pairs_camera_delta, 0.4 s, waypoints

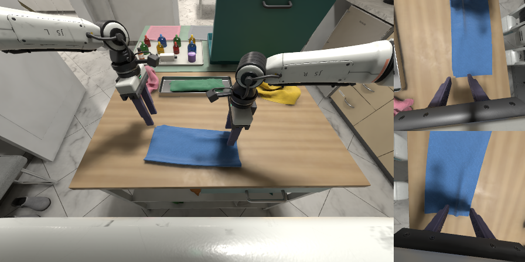R 122 12 540, 0 57 82, 3 -82 57, 64. L -168 -53 537, 14 68 72, 0 73 -68, 50. Base. Head 0 55. Camera 1309, 0 -57 -82

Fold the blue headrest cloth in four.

R: position x=-2 y=-6 z=-7 rotation rx=+0.0 ry=+0.0 rz=+0.0 | L: position x=+0 y=+0 z=+0 | base forward=+0 left=+0 turn_left=+0.0
